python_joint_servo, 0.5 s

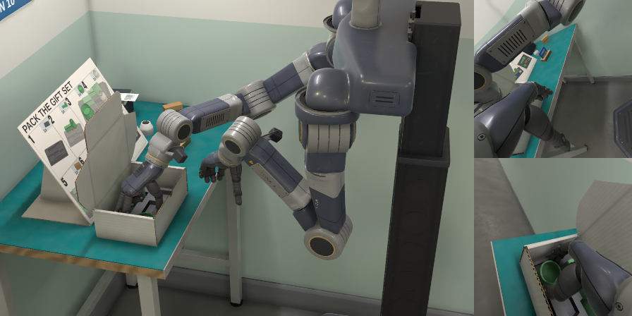R joints -1 55 -65 68 43 -58 25, 523 147 38, -11 14 -98, 79 62 0, 56, tips 15 10 124, 24 81 125, 7 82 125, -10 43 56, -22 42 51. L joints -78 9 66 132 15 -106 -32, 332 62 93, 0 0 -100, -64 76 0, 96, tips 15 12 123, 21 -106 124, 4 -106 125, -13 -107 122, -28 -104 102. Torso joints 551. Base. Camera -47 1458 1057, 21 -83 -52, -97 -23 -3
right.servo_j([-0.013, 0.961, -1.131, 1.193, 0.752, -1.019, 0.435])
right.gripper.move(0.056)
right.move_thumb(0.015, 0.010, 0.124)
right.move_index(0.024, 0.081, 0.125)
right.move_middle(0.007, 0.082, 0.125)
right.move_ring(-0.010, 0.043, 0.056)
right.move_little(-0.022, 0.042, 0.051)
left.servo_j([-1.359, 0.161, 1.150, 2.304, 0.260, -1.843, -0.557])
left.gripper.move(0.096)
left.move_thumb(0.015, 0.012, 0.123)
left.move_index(0.021, -0.106, 0.124)
left.move_middle(0.004, -0.106, 0.125)
left.move_ring(-0.013, -0.107, 0.122)
left.move_little(-0.028, -0.104, 0.102)
torso.move(0.551)
base.move(0.000, 0.000, 0.000)

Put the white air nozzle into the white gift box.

right.servo_j([-0.010, 0.990, -1.113, 1.224, 0.765, -1.069, 0.444])
right.move_thumb(0.015, 0.011, 0.124)
right.move_ring(-0.010, 0.041, 0.064)
right.move_little(-0.021, 0.039, 0.058)
